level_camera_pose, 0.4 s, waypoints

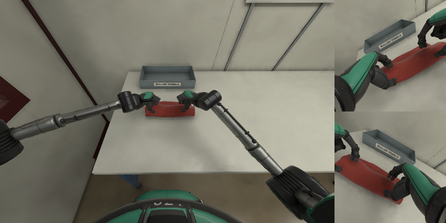R 82 472 428, -26 96 12, -7 -14 99, 37, tips 15 21 124, 24 73 125, 6 73 125, -10 40 66, -21 39 59. L -70 472 421, 26 96 12, -7 15 -99, 37, tips 15 -20 124, 23 -73 125, 6 -73 125, -10 -41 66, -21 -39 59. Base. Head 0 46. Camera 1339, 0 77 64, 100 0 0
R520618357474596512493486599037t500500500i500500500m500500500r500500500l500500500 L483618355526596512493515401037t500500500i500500500m500500500r500500500l500500500 B500500500 E500500

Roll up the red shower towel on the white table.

R521619353476591533492465593037t500499500l501500500 L483619350525591533491536407038
